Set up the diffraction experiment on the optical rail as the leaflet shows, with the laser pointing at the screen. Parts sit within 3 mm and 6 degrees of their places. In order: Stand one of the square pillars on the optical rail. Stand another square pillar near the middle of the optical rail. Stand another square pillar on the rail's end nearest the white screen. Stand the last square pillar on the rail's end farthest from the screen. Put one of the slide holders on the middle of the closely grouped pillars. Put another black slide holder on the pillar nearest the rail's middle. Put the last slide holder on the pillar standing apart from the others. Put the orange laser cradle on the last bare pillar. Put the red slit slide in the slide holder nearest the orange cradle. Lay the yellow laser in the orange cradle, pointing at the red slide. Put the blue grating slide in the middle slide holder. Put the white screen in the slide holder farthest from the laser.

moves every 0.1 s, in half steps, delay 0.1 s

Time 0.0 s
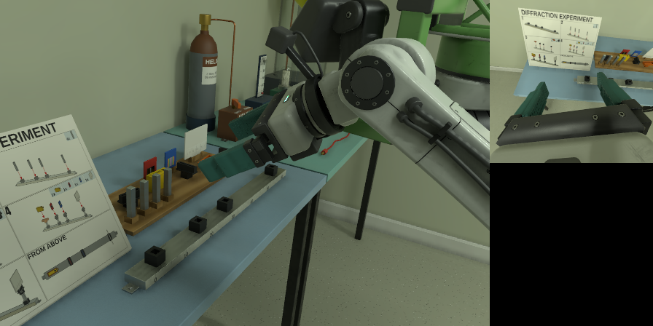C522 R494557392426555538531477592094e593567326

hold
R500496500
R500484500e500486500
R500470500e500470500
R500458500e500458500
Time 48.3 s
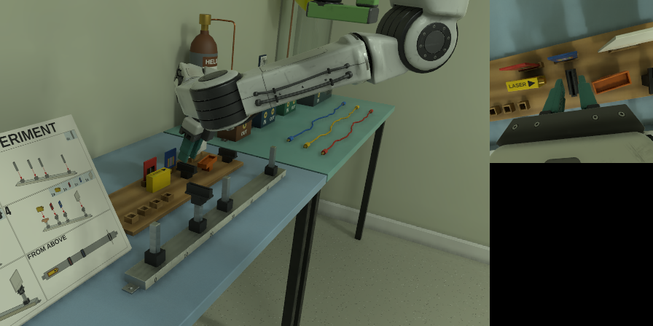C522 R466623547471594517549500587028e491556456

R500514500
R500528500500500500479
R500534500
R500530498
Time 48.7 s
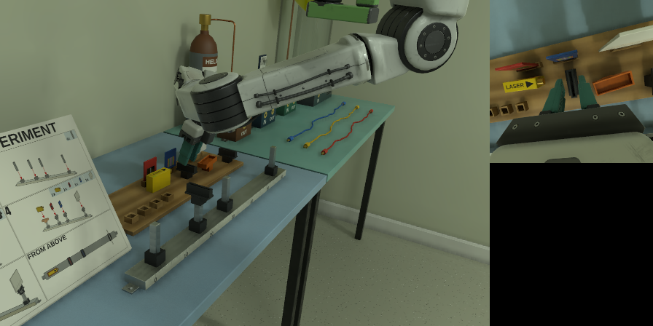C522 R466626547471594517549500587028e492558456

R500518498
hold
hold
hold
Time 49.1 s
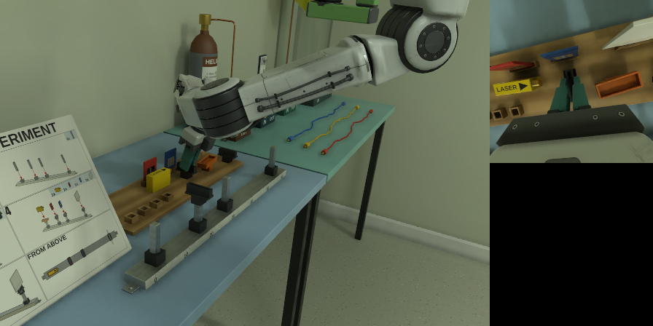C522 R466630547470594517549500587011e493560456

R502486500
R503470494
R515454476
R527448454
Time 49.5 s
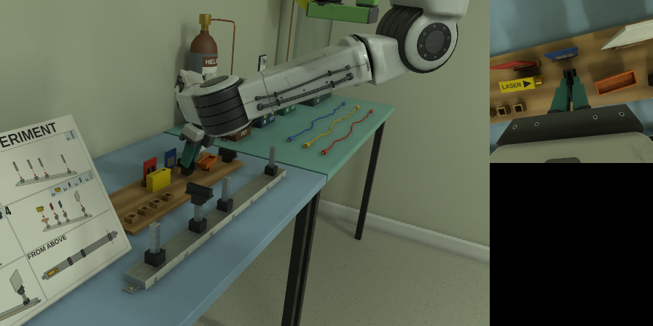C522 R467626546470594517549500587011e492559455

R541448433
R550452418500498498500
R553456412
R554456411498498500500
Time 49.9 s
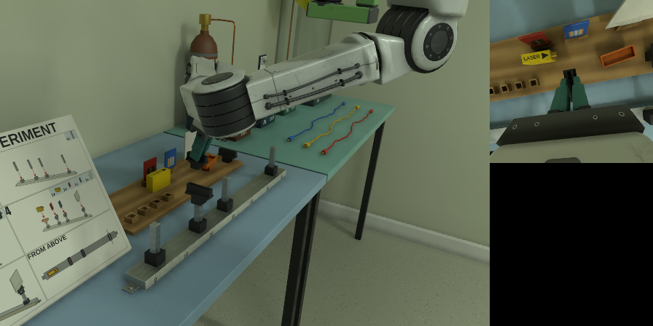C522 R476615531470594517549499587011e493554441

R554456411
R555456413
R555456413498498498500
R553460416
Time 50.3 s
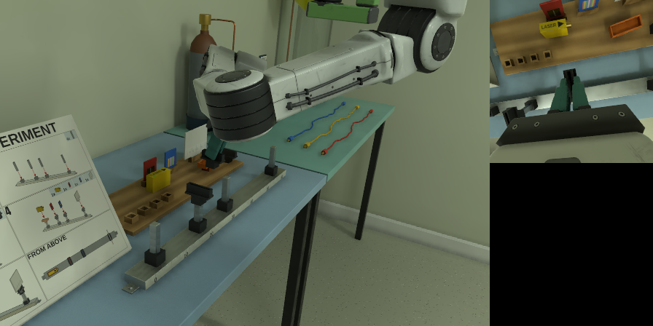C522 R487606513470594516548500588011e500550422

R542478431500498500500
R529498453
R515516476
R504522491
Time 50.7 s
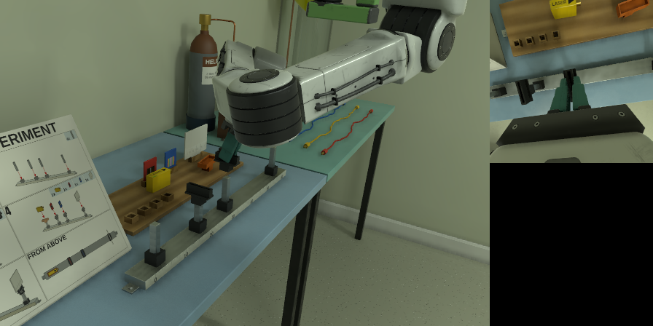C522 R495603500470594516547500588011e508546408

R500516498
hold
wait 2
R500502502
R502504502
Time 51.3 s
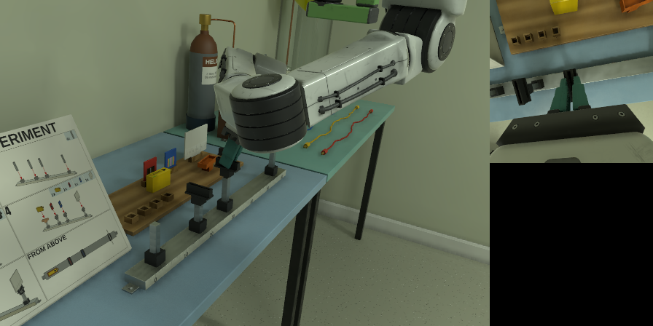C522 R495606499470594516547500588011e510547407

R502506502
R502508500
R500510500
R500508500
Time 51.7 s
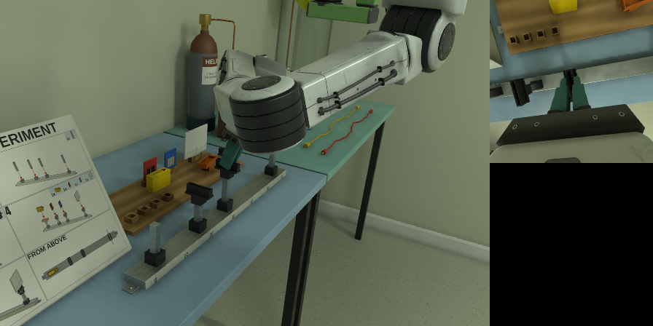C522 R495607500470594516547500588011e510548408

R500508500
R500508500
R500510500
R500510500
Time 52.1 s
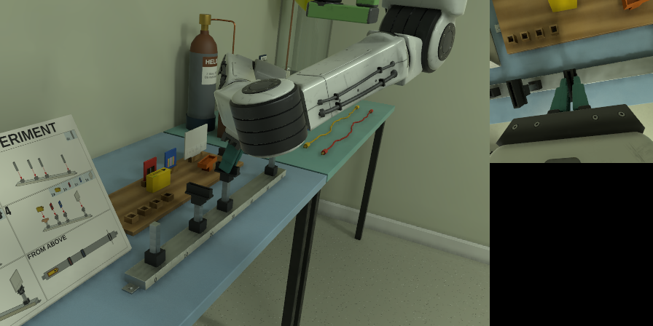C522 R495609500470594516547500588011e510549408

R500510500
R500508500
R500506500
hold
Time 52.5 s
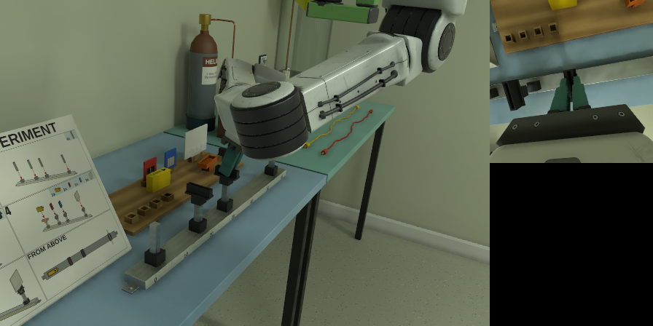C522 R495611500470594516547500588011e510550408

hold
R500502500500500500510
R500502500500500500508
hold
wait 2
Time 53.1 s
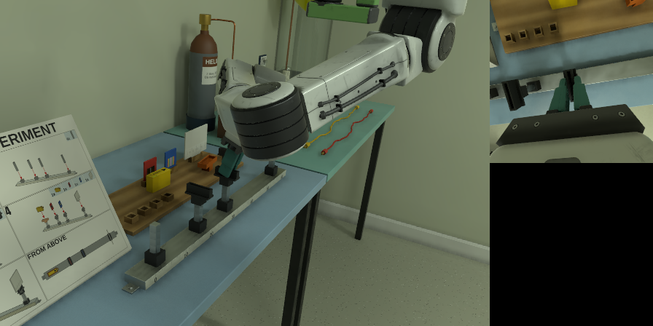C522 R495612500470594516547500588018e510550408

hold
R500492500500500500509
R500478500
R500458508
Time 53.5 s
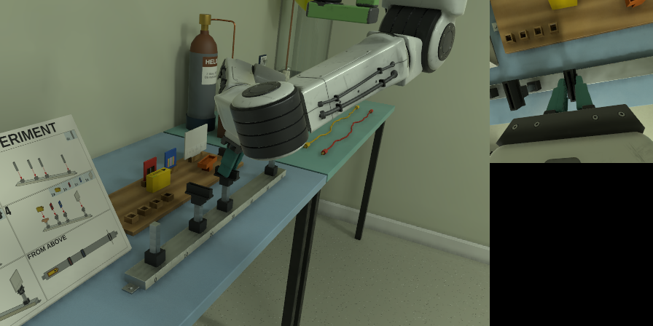C522 R495610500470594516547500588019e510550408

R501438525
R500446553
R498476583
R498506604
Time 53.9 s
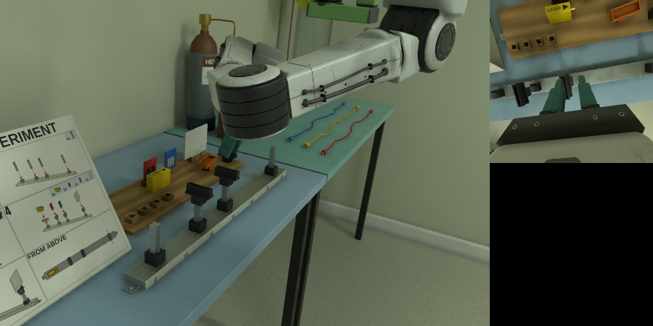C522 R495600507470594516547500588028e504545413

R499522610
R499528610502500502500
R498528607
R498528607
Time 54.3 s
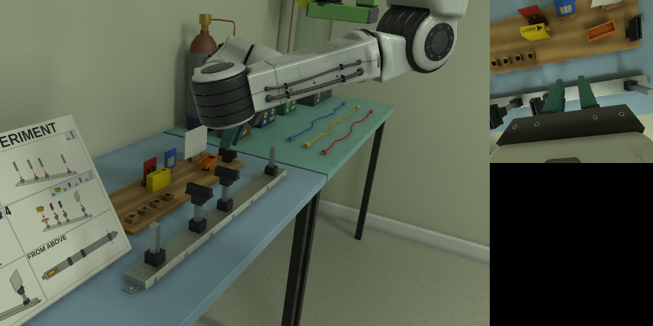C522 R495605530470594516547500588028e493550438

R498528607
R499528610
R497528609
R498528607
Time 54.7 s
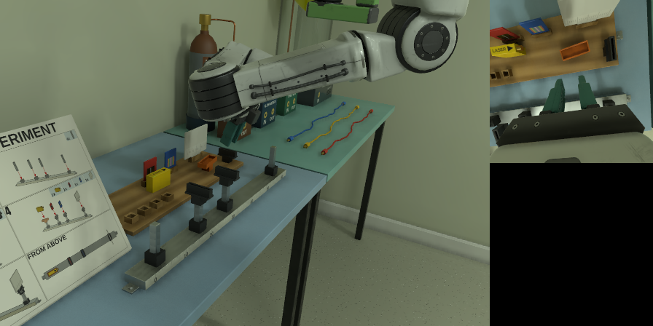C522 R494611554469594516547500588028e490554462

R498528607
R498528604502500502500
R496528593
R497528569
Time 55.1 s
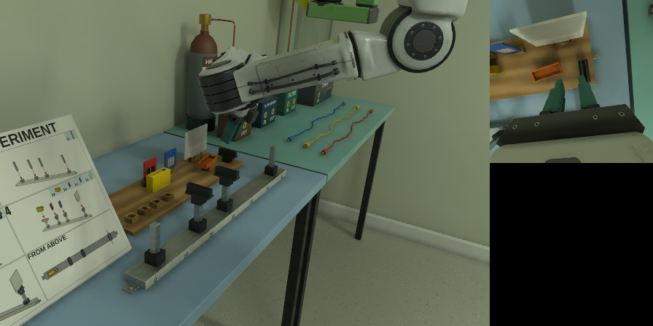C522 R494617573469594516547501588028e492556484

R498532534
R498524510
R498512500
hold
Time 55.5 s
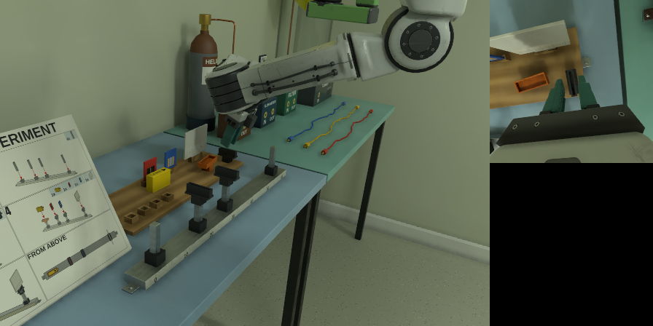C522 R494623582469594516547501588028e495559492

hold
hold
R500512500
R500526500502500500479
R502534500
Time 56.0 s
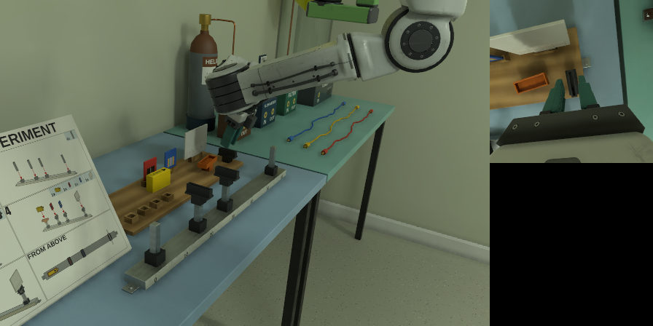C522 R494624582469593516547500588028e496559492

R500530498
R500518500
hold
hold
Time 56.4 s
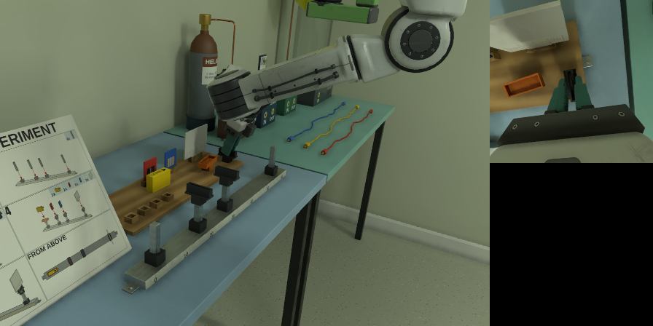C522 R494630582468593517547500588013e497562492

hold
R502486498
R505470497
R519452487
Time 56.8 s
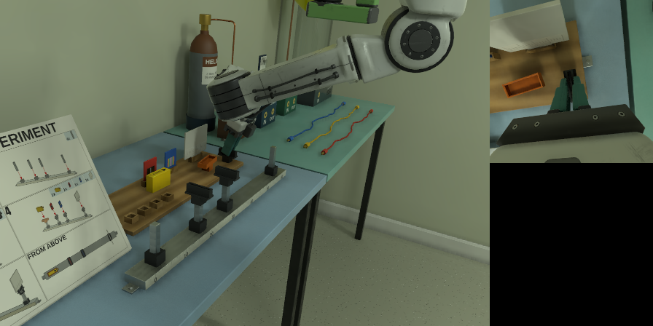C522 R494630582468593517547500588011e497562492

R538442473
R557440458
R571442450
R577444448
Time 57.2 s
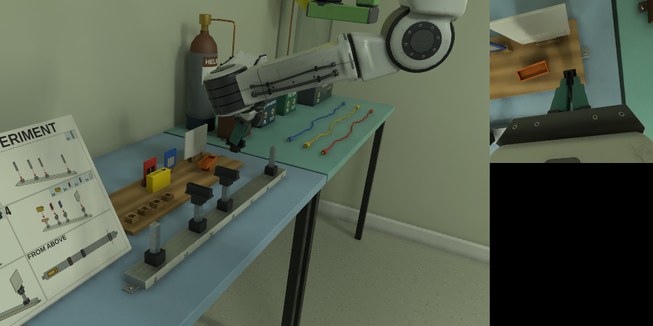C522 R501618577468593518547499588011e494559488

R578444446
R578446446
R573450449e489468506
R559470458e488458512
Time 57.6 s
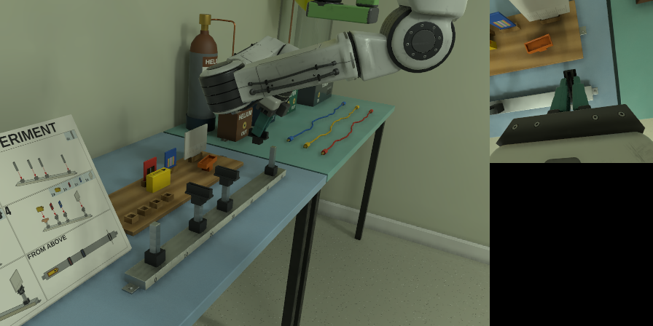C522 R517606566468593518547499588011e492557485

R540492471e494476509
R521512486e502502502
R509522496e504510501
R502516498
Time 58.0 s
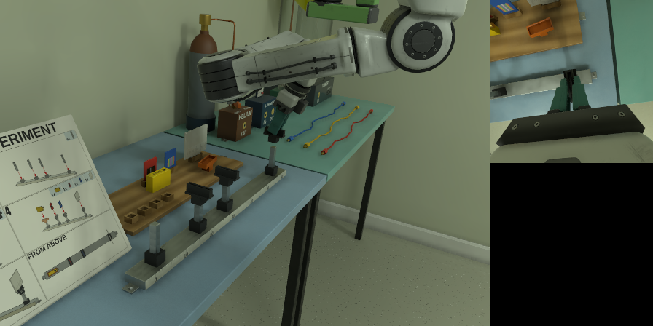C522 R526603559468593517547500588011e491552486

hold
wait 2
R500500500
R500504502
R500506502
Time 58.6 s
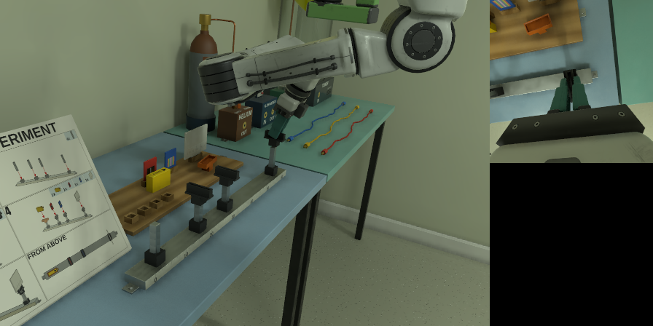C522 R527606559468593517547500588011e491553486

R500508500
R500508500
R500508500
R500508500
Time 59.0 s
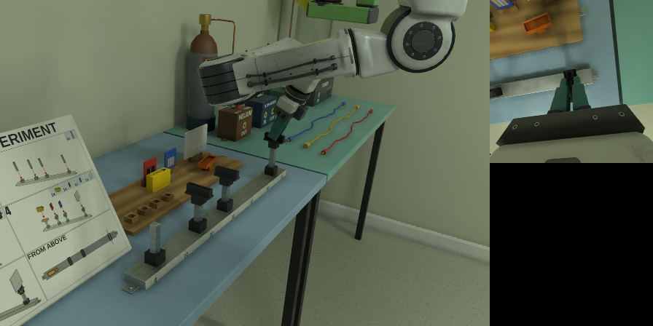C522 R526607559468593517547500588011e492554486

R500510500
R500510500
R500508500
R500508498
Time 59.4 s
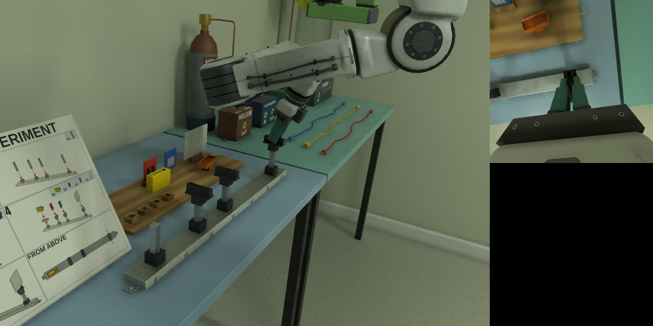C522 R526610560468593517547500588011e492555486

R500510498
R502508500
hold
hold
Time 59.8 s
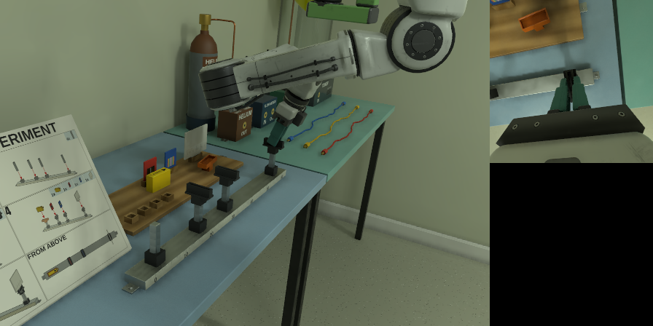C522 R526611559468593517547500588011e492555485

hold
R500500500500500500510
R500500500500500500508
hold
hold
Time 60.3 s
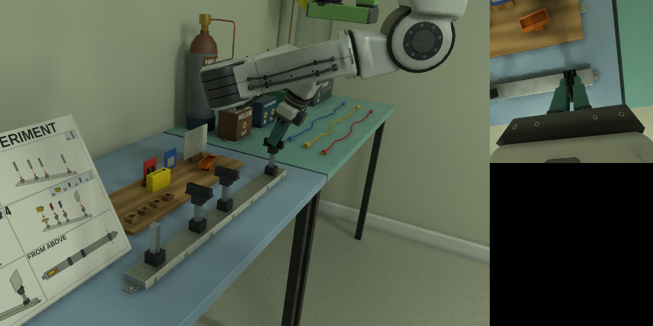C522 R527611559468593517547500588017e492555486

R500500500
hold
R500492500500500500507
R500480500
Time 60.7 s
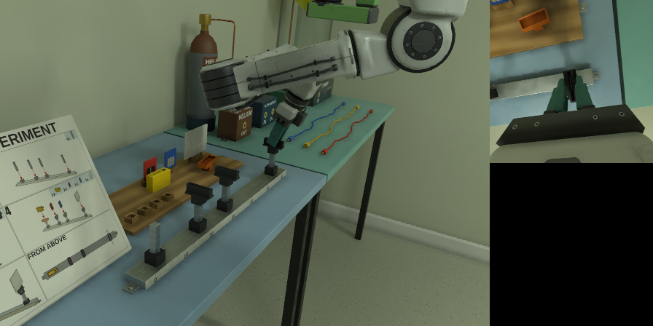C522 R526611559468593517547500588019e492556486

R492466500
R478452500
R453460503500496500540
R426488506500494500540
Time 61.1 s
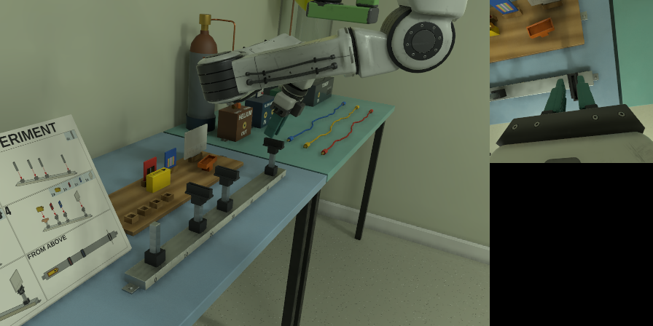C522 R523604560468593517547500589029e491552485

R407514509500492500540
R401524507500490500540
R401526507500490500540
R401526506500492500532
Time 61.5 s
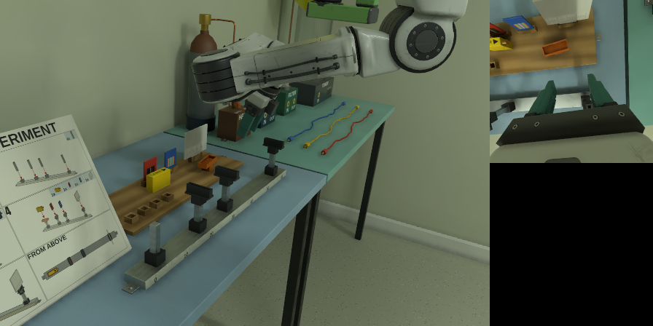C522 R504606561467593515541500591065e489550478

R403528506500492502500
R405532506500492502500
R424544506502494500500
R455558504502496500500
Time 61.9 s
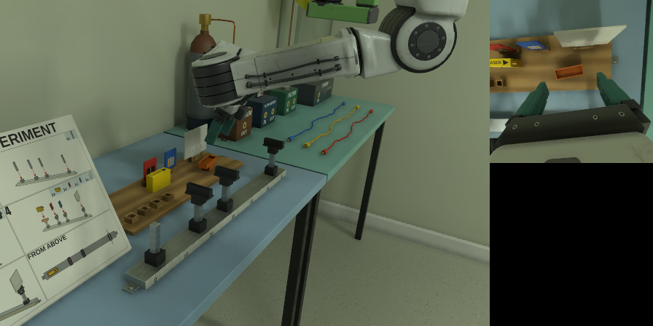C522 R483613563466593512535501594093e489551474

R483560503
R498544502
R500526500
R500510500
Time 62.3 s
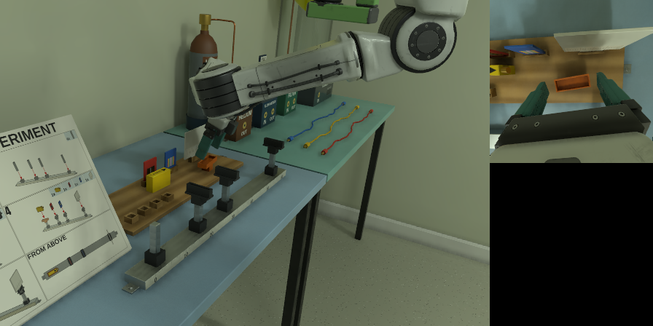C522 R480624563466593512534500594093e491556474

hold
hold
R502514500
R502530500500500500477
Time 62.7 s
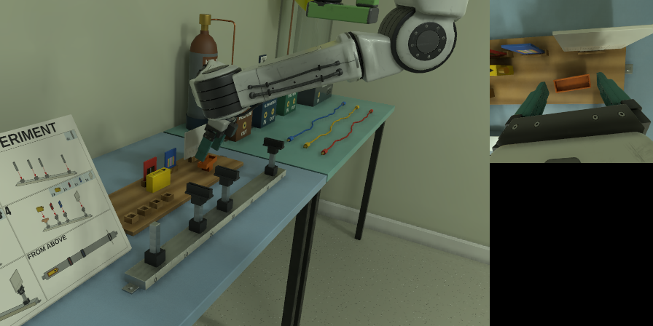C522 R479625563466593512534500594093e491557474

R502538498
R500534498
R500520500
hold
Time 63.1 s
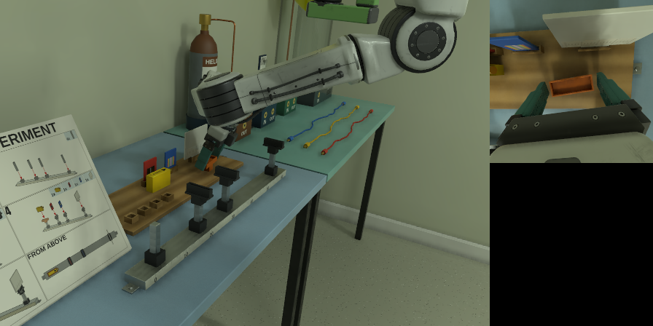C522 R479632563466593512534500594088e493561475

hold
hold
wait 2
R500486498500498500490
R501470496
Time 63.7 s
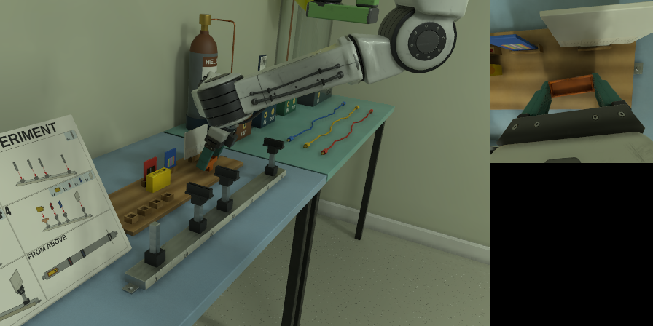C522 R480633563466593512534500594076e493561475

R498448487500500500500
R495434473500502500500e481460470
R492436444
R489448419500502500500
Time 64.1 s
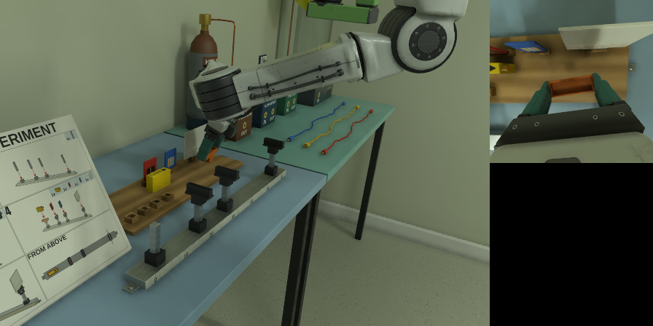C522 R479623560466593513534500594076e490556471

R488464402498504500500
R487474396498504500500
R487480396
R485478395500504500500
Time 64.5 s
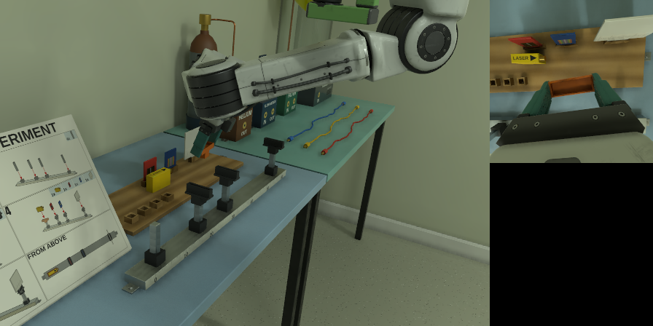C522 R477614541466593513536500593076e490551451

R487480396
R487480396500504500500
R485480395
R485478395500504498500
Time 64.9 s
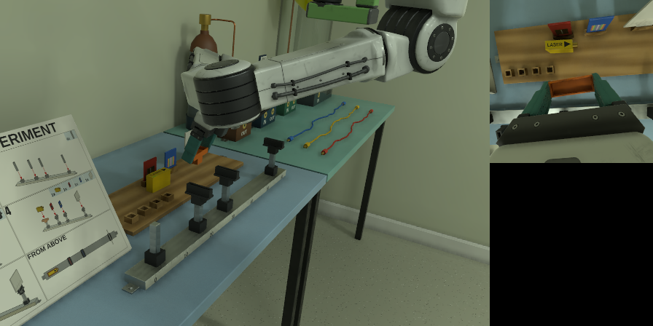C522 R474610519466593514539500592076e496547428

R488478394
R488480394498502500500
R487480396498504500500
R485480395500504500500
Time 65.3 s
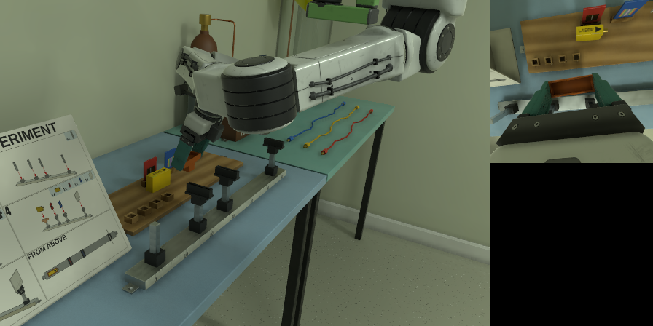C522 R471606496467593515541500591076e507541407

R485478395500504500500
R487478396
R487478396500502500500
R485480395500504500500
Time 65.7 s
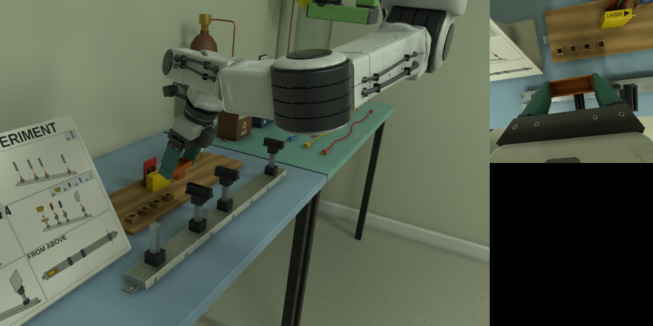C522 R468601474468593515543500590076e523535391

R485480395
R487482396500502500500
R488494402500502500500
R488512414500504500500e545482480
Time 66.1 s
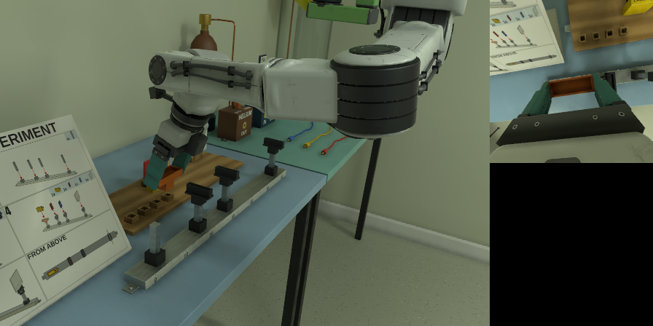C522 R465597452468593516545500589076e539531382

R494538448e520486492
R498552479e502504500
R500548498e495516503
R500532502e495516503
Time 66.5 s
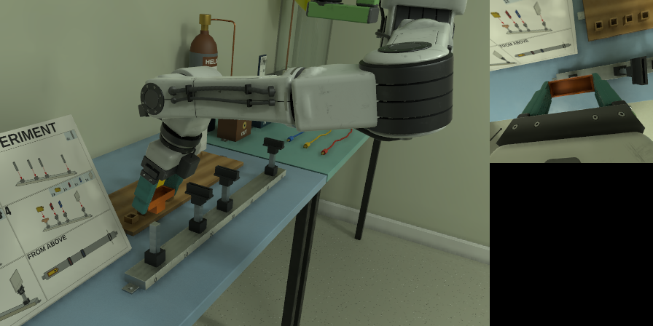C522 R464604440468593517547500588076e545530379

R500516500e498508502
hold
hold
hold
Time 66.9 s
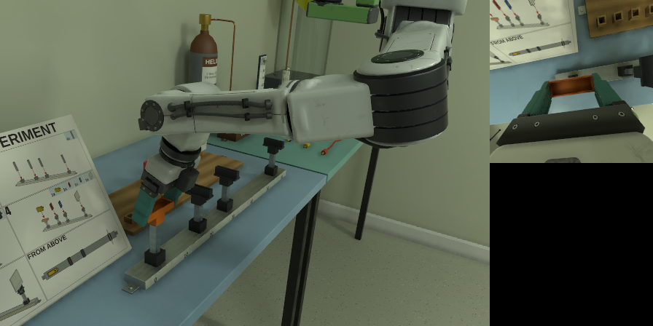C522 R464608440468593517547500588076e544532380

hold
R502502502500498500500
R502506502
R500508500
R500508500
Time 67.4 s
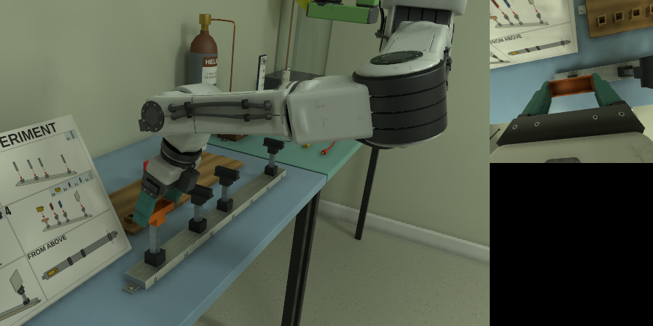C522 R464609440468593517546500589076e544533380

R500510500
R500510500
R500510500
R500508500
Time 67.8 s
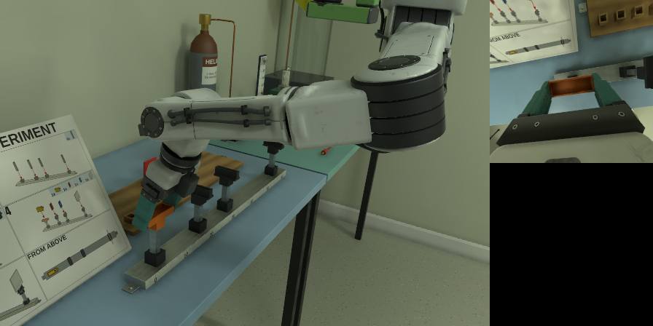C522 R464611440468593517546500589076e544534380

R502508500
R502510500
R500510500
R500506500
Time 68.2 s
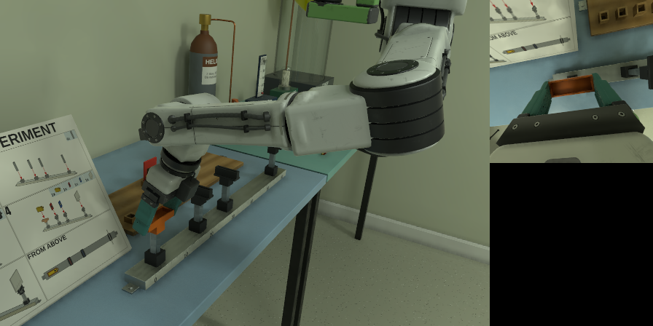C522 R464613440468593517546500589076e544535380

R500502500
hold
hold
R500500500500500500510
R500500500500500500508
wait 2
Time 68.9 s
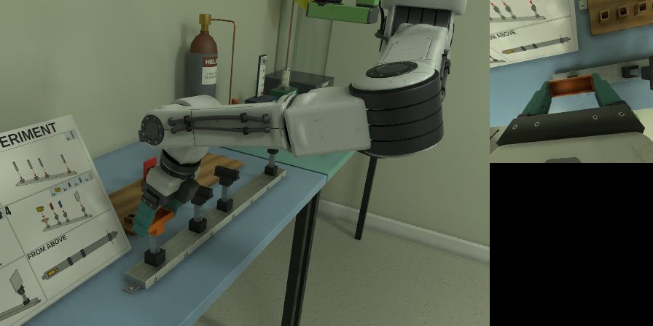C522 R464614440468593517546500589076e544536380

hold
hold
R500492500500500500507
R502478500
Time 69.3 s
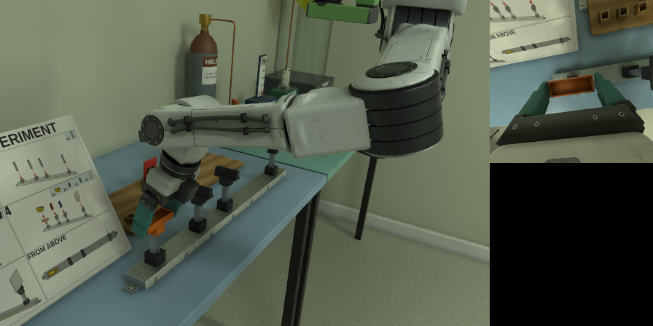C522 R464614440468593517546500589084e544536380

R501456506498496500500
R497434518498492498500
R494440519499492496500
R498470512e491502504
